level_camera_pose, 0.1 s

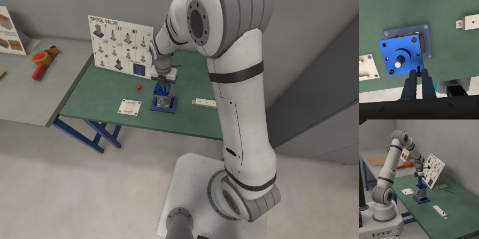R -67 586 487, 1 100 -1, 97 -1 -23, 8. Camera 767, 0 88 47, 100 0 0
R483646372501600499597499477008

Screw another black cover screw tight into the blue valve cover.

R483648372501600499597499477000
